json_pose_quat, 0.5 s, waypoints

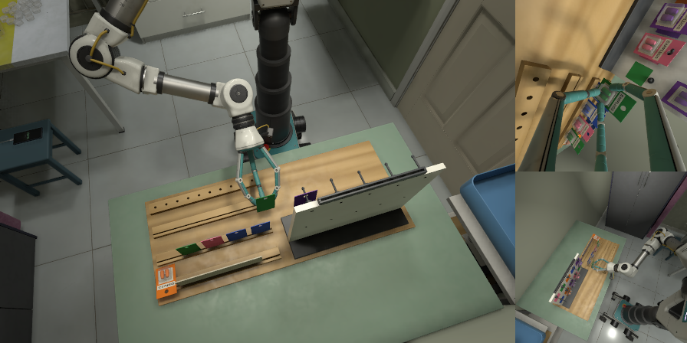R 537 -119 84, 80 12 -59, 59 8 81, 27, tips 0 -9 200, 23 12 201, -22 12 200. Base. Camera 851 -149 889, -44 3 -90, 13 99 -4
{"arm": {"position": [0.537, -0.119, 0.084], "rotation": [0.293, 0.583, 0.676, 0.343], "gripper": 0.027, "thumb": [0.000, -0.009, 0.200], "index": [0.023, 0.012, 0.201], "middle": [-0.022, 0.012, 0.200]}, "base": [0.000, 0.000, 0.000]}

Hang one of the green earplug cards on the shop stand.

{"arm": {"position": [0.549, -0.041, 0.086], "rotation": [0.302, 0.576, 0.673, 0.353], "gripper": 0.023, "index": [0.020, 0.011, 0.200], "middle": [-0.018, 0.011, 0.200]}}
